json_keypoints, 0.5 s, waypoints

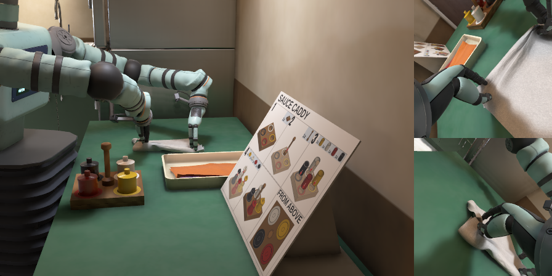R 355 241 27, -2 15 -99, -2 99 16, 0, tips 17 47 99, 18 71 107, 4 35 103. L 517 267 29, -1 10 -100, -9 99 10, 29, tips 11 -29 104, 17 -64 109, 3 -78 108. Base. Camera 733 -1150 483, -11 95 -29, 99 12 1
{"right": {"points": [356.8, 222.8, 145.0, 354.9, 231.5, 25.0, 354.6, 251.3, 28.1], "thumb": [16.6, 46.8, 99.0], "index": [17.5, 71.3, 107.2], "middle": [4.5, 35.5, 103.4]}, "left": {"points": [518.4, 255.1, 148.9, 515.1, 291.0, 31.8, 519.5, 242.2, 27.1], "thumb": [10.6, -28.9, 104.3], "index": [16.9, -63.9, 108.5], "middle": [3.2, -77.5, 107.8]}, "base": [0.0, 0.0, 0.000]}

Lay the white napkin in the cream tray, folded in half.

{"right": {"points": [356.2, 221.4, 144.2, 354.9, 231.1, 24.2, 354.5, 250.8, 27.4], "thumb": [14.6, 48.0, 98.5], "index": [17.6, 71.3, 107.2], "middle": [3.9, 34.3, 102.6]}, "left": {"points": [501.9, 308.7, 159.3, 495.1, 344.9, 41.0, 507.4, 285.1, 37.8], "thumb": [10.1, -29.0, 104.3], "index": [17.1, -77.9, 107.3], "middle": [3.2, -89.7, 105.0]}, "base": [0.1, -0.3, 0.000]}
